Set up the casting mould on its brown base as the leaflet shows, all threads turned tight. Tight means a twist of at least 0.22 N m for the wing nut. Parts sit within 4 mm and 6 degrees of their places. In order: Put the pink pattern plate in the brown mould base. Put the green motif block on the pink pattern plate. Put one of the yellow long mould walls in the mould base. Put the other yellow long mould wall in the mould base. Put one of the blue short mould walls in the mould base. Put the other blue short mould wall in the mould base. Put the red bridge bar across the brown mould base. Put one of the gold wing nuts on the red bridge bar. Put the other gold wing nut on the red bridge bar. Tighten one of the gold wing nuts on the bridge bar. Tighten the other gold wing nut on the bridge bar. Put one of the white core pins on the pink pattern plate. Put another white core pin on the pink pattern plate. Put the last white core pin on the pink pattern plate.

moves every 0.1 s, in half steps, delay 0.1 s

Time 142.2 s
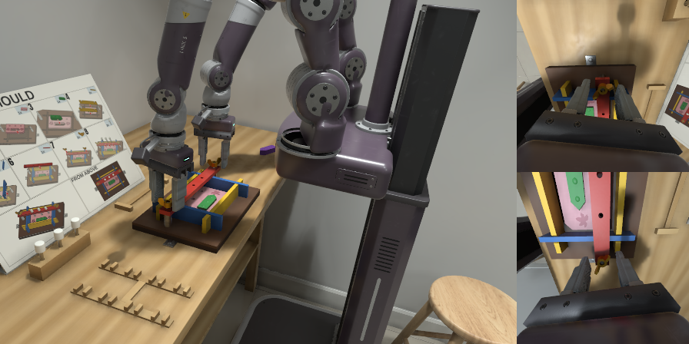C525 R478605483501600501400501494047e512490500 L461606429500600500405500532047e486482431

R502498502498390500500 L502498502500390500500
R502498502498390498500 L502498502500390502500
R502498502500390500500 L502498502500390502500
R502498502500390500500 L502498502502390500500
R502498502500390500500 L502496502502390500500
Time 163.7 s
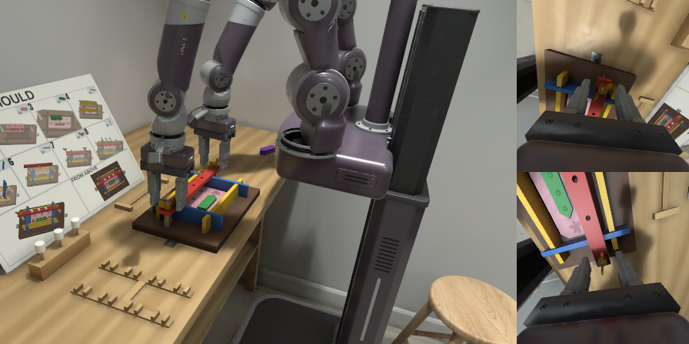C525 R478606483501600501405500531047e512490500 L461606429500600500400500501047e485483431

R502498502500450500500 L502498502500390500500
R502498502498450500500 L502498502500390500500
R502500502498450500500 L502498502500390500500
R502500502500450500500 L502498502500390502500
R502498502500450500500 L502498502500390502500
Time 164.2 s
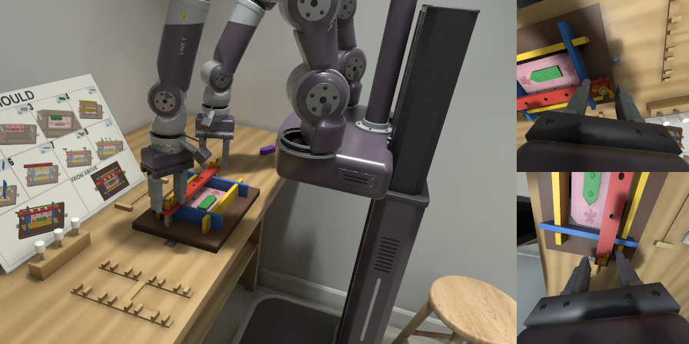C525 R478606484500600501401500484047e512490500 L461606429500600500449500414047e485483431

R502498502500450500500 L502498502502390500500
R502498502500450500500 L502498502502390500500
R502498500500450500500 L502498500500390500500
R502498502500450500500 L502498502500390500500
R502498502500450500500 L502496502500390502500
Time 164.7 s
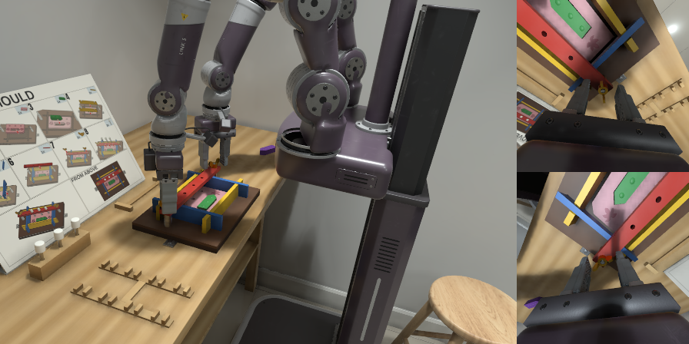C525 R478606483500600501420501440047e512490500 L461606429500600500549500413047e485483431

R502498502500450498500 L502496502500390502500
R502498502500450498500 L502498502502390500500
R502498502498450500500 L502498502502390500500
R502498502498450500500 L502498502500390500500
R502498502500450500500 L502498502500390500500
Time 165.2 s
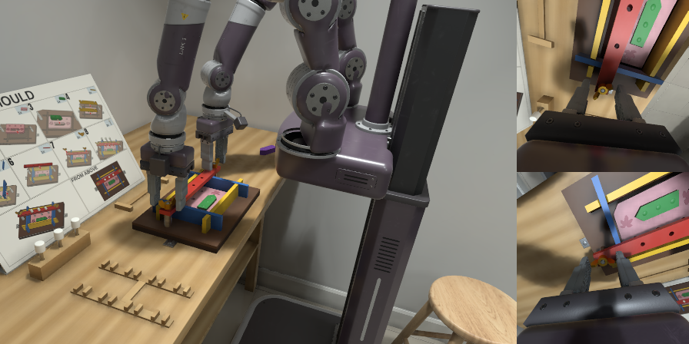C525 R478606483500600501457500410047e512490500 L461606429500600500600500499047e485483431

R502500502500450500500 L502498502500392502500
R502500500500450500500 L502498502500392502500
R502498500500450500500 L502498502500390500500
R502498502500448500500 L502498502500390500500
R502498502500452500500 L502498502500396500500
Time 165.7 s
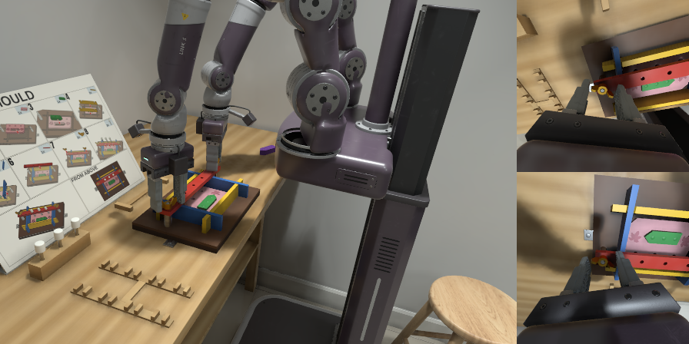C525 R478606483500600501504501400047e512490500 L461606429501600500552500586047e485483431

R502498502498466500500 L502498502500430500500
R502498502498480500460 L502498500500466502460
R502498502500492500460 L502498502500490502460
R502498502500504500460 L502498502500504500468
R503500503500520500485 L502498502500520500500
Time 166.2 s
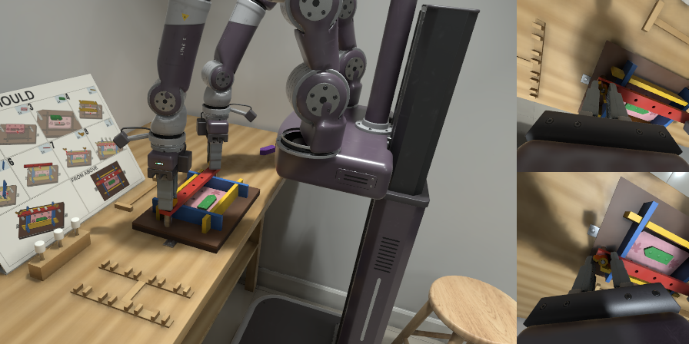C525 R478606483500600500527500404015e512490500 L461606429500600500510500599015e486483431

R503500503500532500500 L502498502500538500500
R503500503500536500500 L502498502498564500500
R503500503500534500500 L502498502498588500500
R503500503500534500500 L502498502498598500500
R502500502502534500500 L502498502498598500500
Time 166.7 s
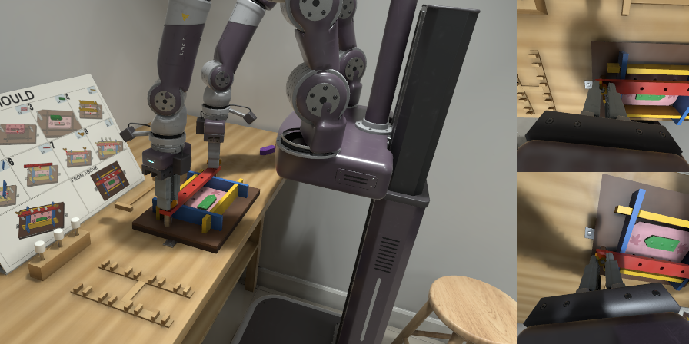C525 R478606483500600500499500400015e512490500 L461606429500600500562500578015e486483431

R502500502502532500500 L502498502498598500500
R502500502500532502500 L502498502498600500500
R502500502500534502500 L502498502498600500500
R502500502500532500500 L502498502498600500500
R502500502500532500500 L502498502498600500500
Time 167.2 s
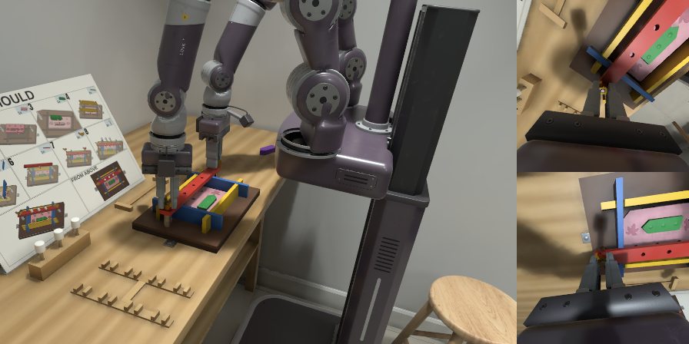C525 R478606483500600501469500405015e512490500 L461606429500600500600500496015e485483431

R502498502500532500500 L502498502498598500500
R502498502500532500500 L502498502498598500500
R502498502500532500500 L502498502498600500500
R502498502500532500500 L502498502498600500500
R502498502500532500500 L500498502498600500500
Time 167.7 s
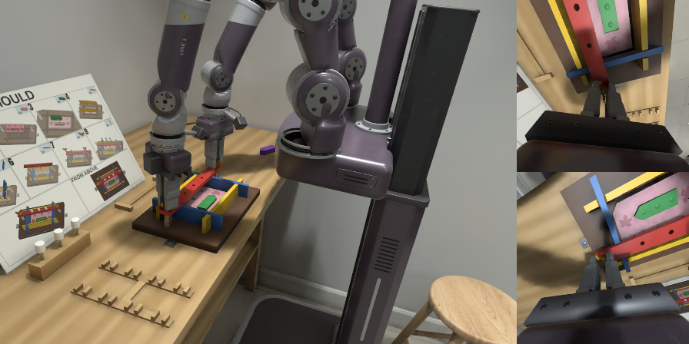C525 R478606484500600501443501418015e512490500 L461607429500600500556500417015e485483431

R502500502500534502500 L500498502498600500500
R502500502500532502500 L500498502498592500500
R502498502500520500500 L500498502500558500500
R502498500500510500500 L500498502500524500500
hold
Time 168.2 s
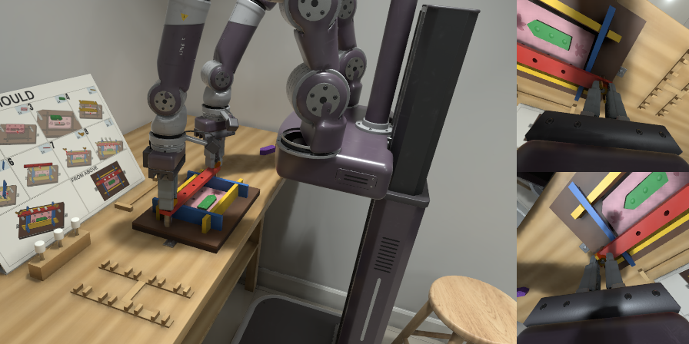C525 R478606484500600501426501433015e512490500 L461607429500600500489500401015e485483431

hold
L502498502500500500500
hold
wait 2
R502498502500502500532 L502498502500500500532
hold
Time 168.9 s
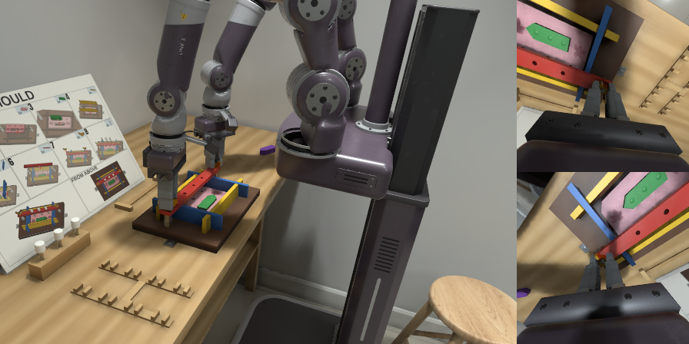C525 R478606484500600501426501433027e512490500 L461607429500600500489500401015e485483431

hold
hold
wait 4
R504498501
hold
hold
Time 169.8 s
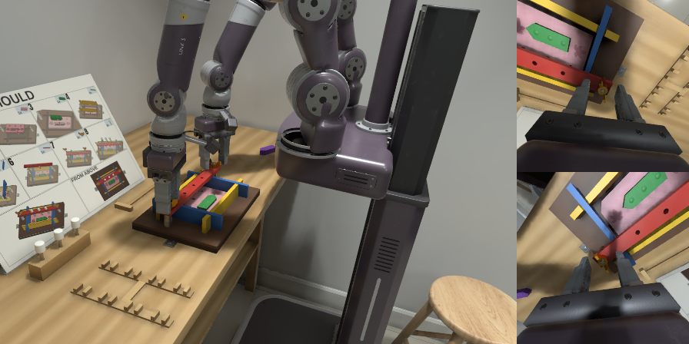C525 R478606484500600501425501434047e512490500 L461607429501600500488500401047e485483431

hold
R502478502498500500500 L500478502500504502500
R503458505 L496458501
R507454529 L477452491
R509462559 L454458478
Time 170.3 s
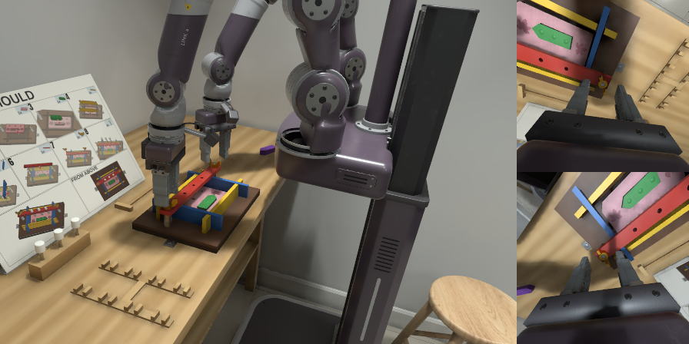C525 R479599486500600500425500434047e516485503 L459600428500600500487500401047e489479431

R509476582 L429474467
R509490594500500500500 L415490462500500500485
R511498600 L411496461
R513500602 L411496459
R515498601 L413496458
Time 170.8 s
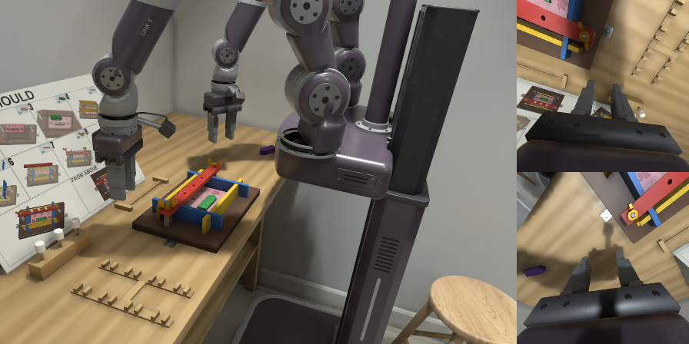C525 R481596511500600499425500434047e519480517 L436596418500600501486501401032e480484425

R514498599 L417498461
R512498590 L436512470
R512498577 L459526481
R509498557 L479524490
R507500537 L495516497
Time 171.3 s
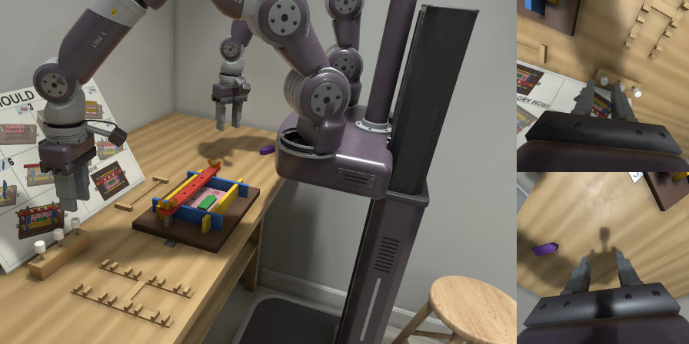C525 R483595532500600500425500434047e520479527 L421600411500600501487501401032e471493421

R504500519 L502508502
R504500507500502500500
hold
R500498500500500500500
hold
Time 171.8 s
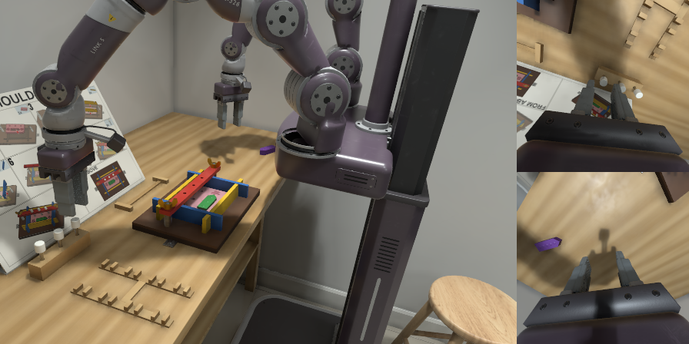C525 R484595535500600500425500434047e520479530 L421602411500600500487500401032e470495421

hold
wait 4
L504520499
L506540499
L504538501
L502526502
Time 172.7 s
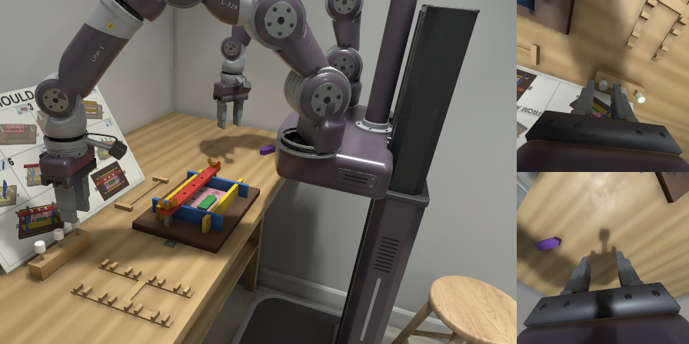C525 R484595535500600500425500434047e520479530 L421607411500600500487500401032e468499420

L502512502
hold
hold
L502498500500500500468
hold
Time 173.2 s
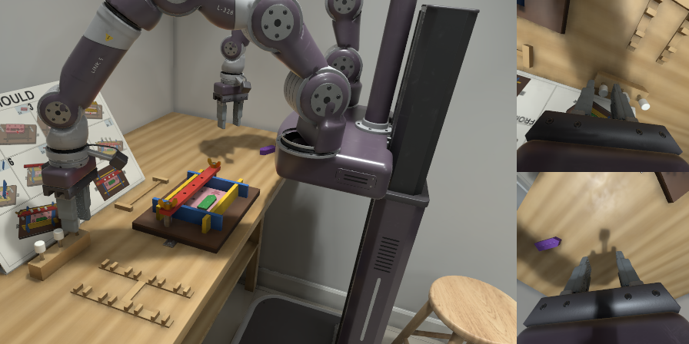C525 R484595535500600500425500434047e520479530 L421610411500600500487500401031e467500420

hold
L502498502
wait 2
L502482502
L502464502
L503442503
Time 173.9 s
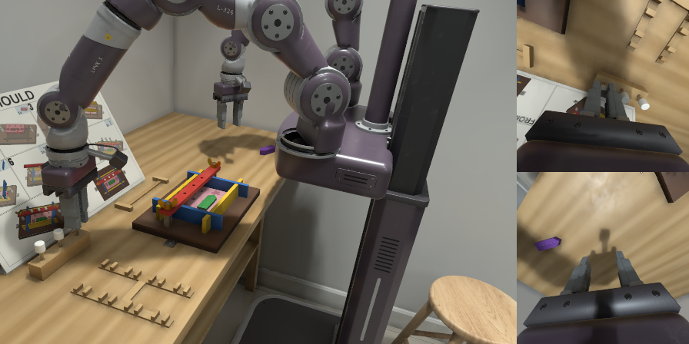C525 R483595535500600500425500434047e520479530 L421608411500600500487500401014e468497420

L510428508
L532438534
L557456563
L571472578
L576482581
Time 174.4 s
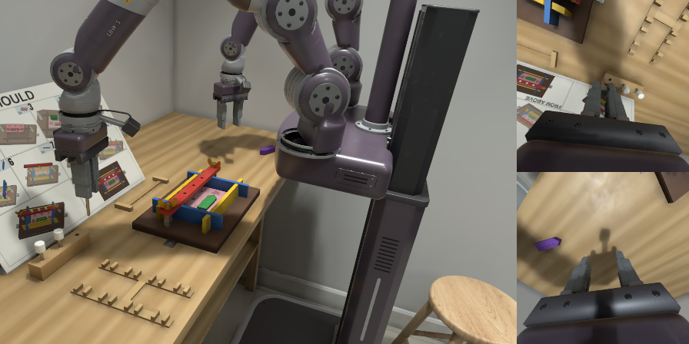C525 R484595535500600500425500434047e520479530 L428594418499600500487500401014e477486425

L578486581
L578488583
L578488583
L576488583
L576488583
